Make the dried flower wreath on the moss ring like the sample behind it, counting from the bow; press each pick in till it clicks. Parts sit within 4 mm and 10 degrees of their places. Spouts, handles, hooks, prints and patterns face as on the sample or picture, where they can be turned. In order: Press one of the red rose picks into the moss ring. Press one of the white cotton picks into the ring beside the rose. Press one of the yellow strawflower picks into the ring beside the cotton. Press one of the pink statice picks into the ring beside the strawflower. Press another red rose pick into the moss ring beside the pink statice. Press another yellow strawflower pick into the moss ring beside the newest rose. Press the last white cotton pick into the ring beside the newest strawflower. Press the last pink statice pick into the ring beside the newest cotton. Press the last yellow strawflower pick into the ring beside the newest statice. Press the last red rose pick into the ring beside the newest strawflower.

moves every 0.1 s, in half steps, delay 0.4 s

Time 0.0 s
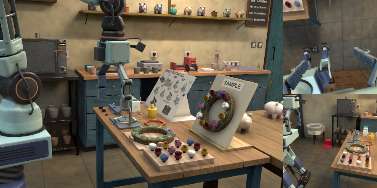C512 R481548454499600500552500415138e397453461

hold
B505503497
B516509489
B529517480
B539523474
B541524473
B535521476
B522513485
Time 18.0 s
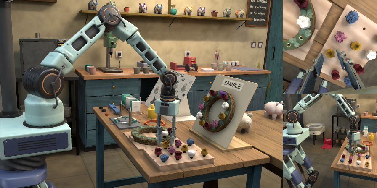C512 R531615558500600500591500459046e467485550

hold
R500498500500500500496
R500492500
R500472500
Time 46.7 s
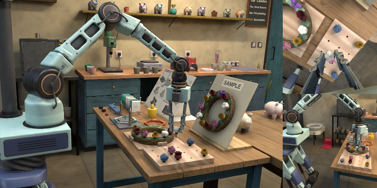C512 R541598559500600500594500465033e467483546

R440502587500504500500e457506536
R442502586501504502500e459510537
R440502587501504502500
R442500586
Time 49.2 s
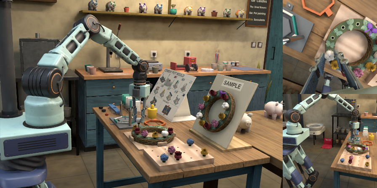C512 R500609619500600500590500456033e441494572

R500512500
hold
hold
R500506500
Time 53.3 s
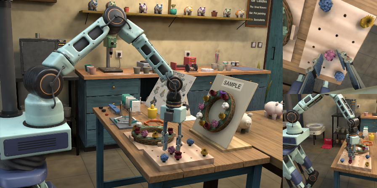C512 R536617544500600500584500446044e472486545

R500494500
R500470500
R499444503
R496424515e461468502
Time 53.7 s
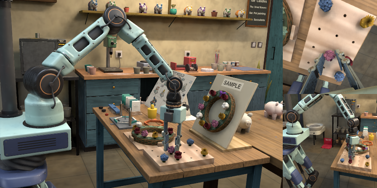C512 R536617544500600500584500446038e472486545

R489420531498502501500
R479442559498504501500
R473474583498504501500
R471494598500504500500
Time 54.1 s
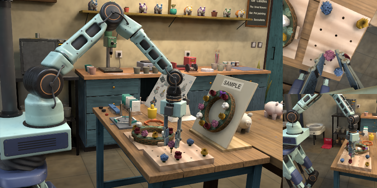C512 R536609544501600500584500446038e470483544

R470500599500504500500
R469502598501504502500
R469502598501504502500e474520541
R470500596502504499500
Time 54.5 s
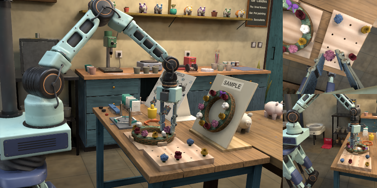C512 R531598559500600500582499443038e460478548

R469502598502506499500
R469502595
R470502596501504502500
R469500598500506500500
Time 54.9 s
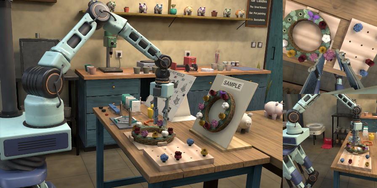C512 R525599580500600500581500441038e454482556

R470500596e479536538
R469502595502504499500e483540535
R471502591503504501500e491540530
R477502573503504501500
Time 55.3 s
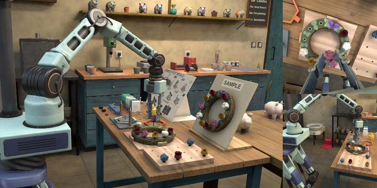C512 R518599602500600499578500438038e450487564

R484500552
R492500527
hold
hold
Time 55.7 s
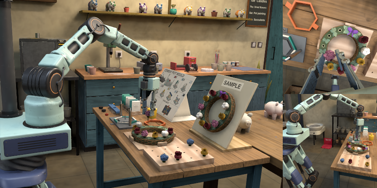C512 R512599622500600499576499435038e447496572

hold
R502516499
R503534501
R503546501
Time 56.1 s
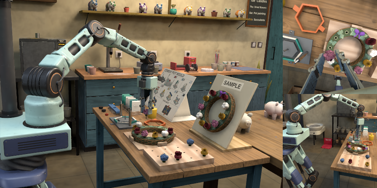C512 R510599627500600500576500435038e446500574

R502544499
R500538500
R500530500
R500524500
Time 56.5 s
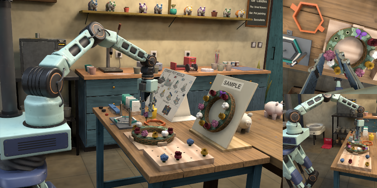C512 R511604627500600500576500435038e447501575

R500524500
R500522500
R500518500
R500512500
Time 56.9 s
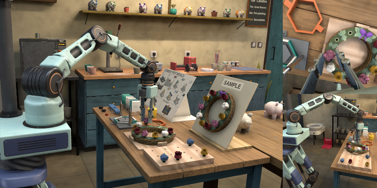C512 R511612627500600500576500435038e449505576

hold
hold
R500508500
R500502500498500501513
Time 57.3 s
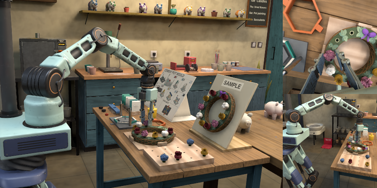C512 R511615627500600500576500435038e449507577

R500500500
R500496500
R500476500
R502454496500500500493
R515446476500502500500e496466486
R535450451500506500500e503464479
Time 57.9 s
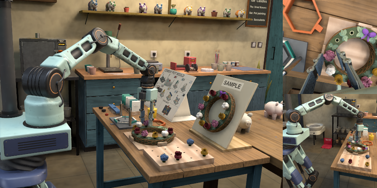C512 R511615627500600499576500435049e449507577

R550470431500508500500e517468475
R558492418500508500500e528478474
R561504414500510500500e533484473
R561504414500510500500e536488474
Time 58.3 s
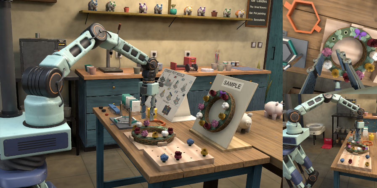C512 R513606624500600500575500434044e448503575

R560502413500510500500e537490473
R561502414500510500500e538496475
R561502414500510500500
R559504415498510501500
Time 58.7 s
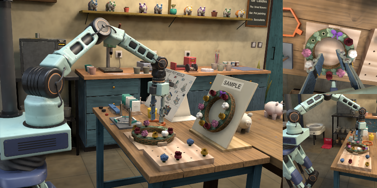C512 R525604606500600500570500429044e454497569

R560504417497508499500
R560504417499508498500
R561502414500510500500
R561502414500510500500
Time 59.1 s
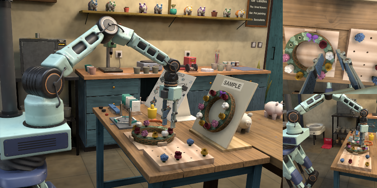C512 R539604587500600501565501424044e462496563

R559504415499510498500e542518470
R557504416499510498500e541520468
R559502415500510500500e544522461
R558504418500508500500
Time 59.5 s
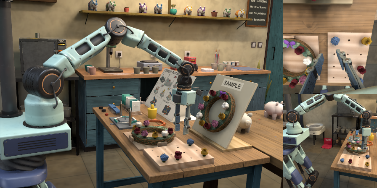C512 R552605568499600500559500419044e472497555

R547504433500506500500
R532502455499506498500
R516500477
R506500494
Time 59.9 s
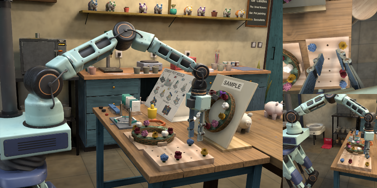C512 R563605552500600500554500416044e482501547

hold
hold
R501518502
R503536501
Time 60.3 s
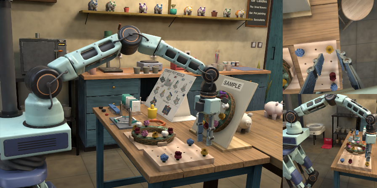C512 R570606541500600500550500413044e488505541

R503548501
R501546502502500499500
R500532500
R500516500500500500484
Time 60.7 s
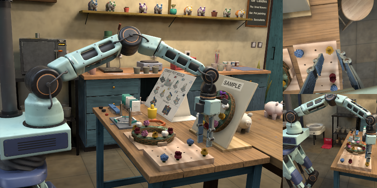C512 R571607541500600500550500414044e488506541

R500508500
hold
R500502500
hold
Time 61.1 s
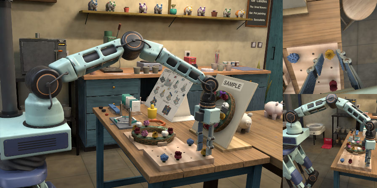C512 R571617541500600500550500413044e491510541

R500500500500500500494
R500492500
R500470500
R499444503
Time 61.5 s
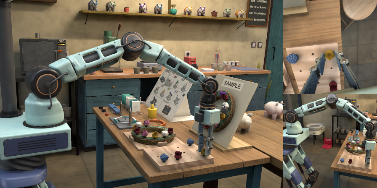C512 R571617541500600500550500414033e491511541

R492424513e477462508
R483420528500502500500e468458517
R470444556500504500500e464468529
R458472578498504501500
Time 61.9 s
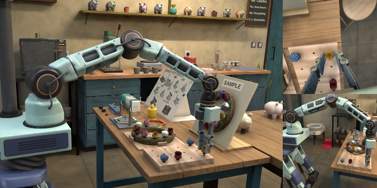C512 R571613541500600500550500414032e490509541

R450492588498504501500
R452498590500504500500
R450502591501504502500
R450502591501504502500
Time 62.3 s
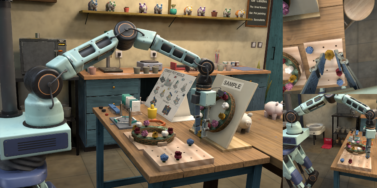C512 R566599550501600500548500413032e484501545

R450502588501504502500
R450500588500504500500e462506540
R452500590500504500500e460510541
R451502593
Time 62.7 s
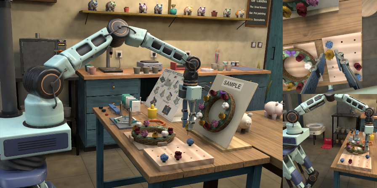C512 R555599570500600500546500411032e475498554

R450502588500504500500
R449502589501504502500
R452500590503504501500
R450500591502504499500
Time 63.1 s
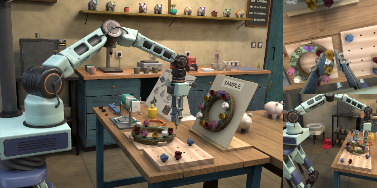C512 R544598590500600500543500410032e467499562

R450502588500504500500
R452500587500504500500e480536528
R463502568
R473500547503502501500
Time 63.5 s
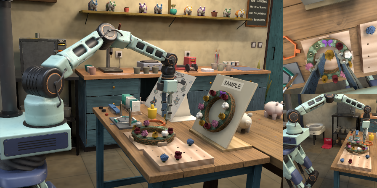C512 R534599609500600500540500408032e461503568

R487500523
R496500508
hold
hold
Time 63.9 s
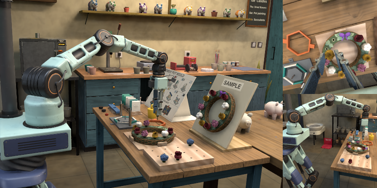C512 R524599626500600499538499408032e456509574

R502516499
R503534501
R501546502
R500546500
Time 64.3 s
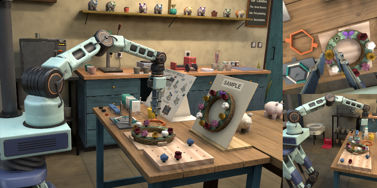C512 R523599628500600500538500407032e456510575

R500540500
R500530500
R500524500
R500524500500500500500
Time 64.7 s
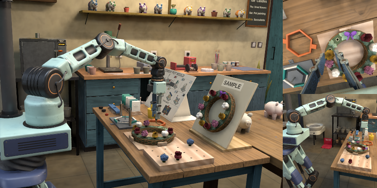C512 R523606629500600500538500407032e457513575

R500522500
R501518502
R501512502
hold
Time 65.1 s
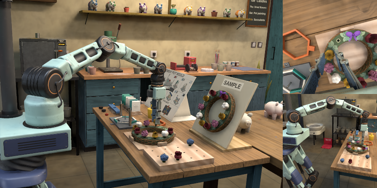C512 R523613628500600500538500407032e457516576

hold
R500506500
R500502500500500500513
R501500502
R501494502
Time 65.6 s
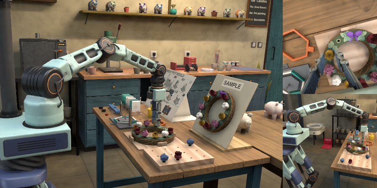C512 R523615628500600500538500407032e458518576

R500472500
R500450493500500500496
R506444465500504500500e484452491
R512454432498508501500
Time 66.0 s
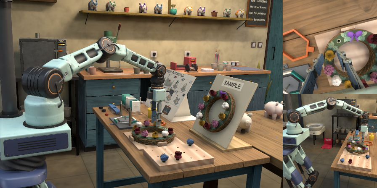C512 R524615629500600500538500407045e458518576

R517474407498512501500
R521494397500512500500
R520504393500514500500
R521504390498514501500e503464476
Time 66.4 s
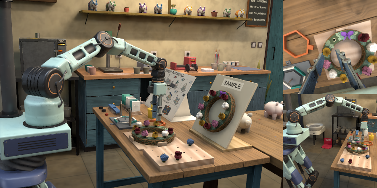C512 R524606625500600500537500407042e456511575

R522502389497514499500
R520504393497514499500
R521504390498514501500
R522504392498514501500
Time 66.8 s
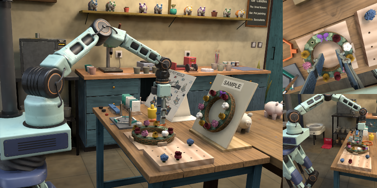C512 R528604601500600501526501404042e455498569

R522504392500514500500e520482472
R522502392500514500500
R520502393497514499500
R521504390497514499500
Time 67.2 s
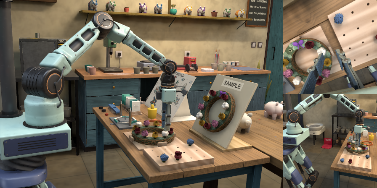C512 R533604577500600500516500401042e457491563

R520504393498514501500
R520504396498514501500
R517502417500510500500e526500473
R512502442500508500500
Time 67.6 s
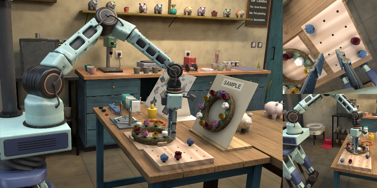C512 R537605553500600500505500400042e463487556

R505502468
R502500489
hold
hold
